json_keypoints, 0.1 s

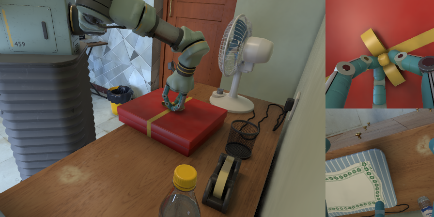R 588 20 228, 0 0 -100, 0 100 0, 142, tips 0 -82 147, 71 41 147, -71 41 147. L 307 507 82, -28 -12 -95, -69 71 11, 9, tips 0 22 146, 4 -5 145, -8 -5 145. Camera 973 328 414, -87 19 -45, 18 98 6
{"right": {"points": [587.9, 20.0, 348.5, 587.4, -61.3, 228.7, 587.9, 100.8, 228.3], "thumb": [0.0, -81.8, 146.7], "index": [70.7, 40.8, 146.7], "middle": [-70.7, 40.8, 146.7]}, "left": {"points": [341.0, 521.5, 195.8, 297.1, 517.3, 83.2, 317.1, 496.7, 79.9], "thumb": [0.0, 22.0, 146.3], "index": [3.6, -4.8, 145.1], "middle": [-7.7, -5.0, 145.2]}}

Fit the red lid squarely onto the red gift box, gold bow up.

{"right": {"points": [587.7, 19.8, 348.3, 587.4, -61.4, 228.4, 587.8, 100.7, 228.2]}, "left": {"points": [339.6, 525.4, 178.7, 299.3, 513.7, 65.8, 313.2, 499.3, 64.2], "thumb": [0.0, 11.0, 141.4], "index": [-5.5, 3.2, 138.2], "middle": [3.2, 2.0, 138.3]}}
